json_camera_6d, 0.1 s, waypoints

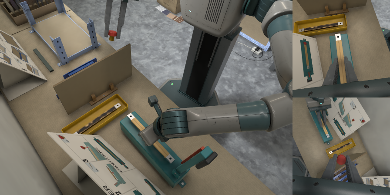R -113 -213 739, -21 85 48, -95 -8 -29, 28. L -2 127 827, -31 23 92, 76 -53 38, 19. Base. Camera 862, 2 -57 -82
{"right": {"position": [-0.113, -0.213, 0.739], "rotation": [0.207, 0.522, -0.827, -0.955, -0.078, -0.288], "gripper": 0.028}, "left": {"position": [-0.002, 0.127, 0.827], "rotation": [-0.572, -0.820, 0.011, 0.761, -0.526, 0.380], "gripper": 0.019}, "base": [0.000, 0.000, 0.000]}

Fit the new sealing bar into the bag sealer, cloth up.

{"right": {"position": [-0.114, -0.214, 0.739], "rotation": [0.205, 0.531, -0.822, -0.956, -0.071, -0.284], "gripper": 0.000}, "left": {"position": [-0.002, 0.129, 0.830], "rotation": [-0.576, -0.818, 0.005, 0.755, -0.530, 0.385], "gripper": 0.000}, "base": [0.000, 0.000, 0.000]}
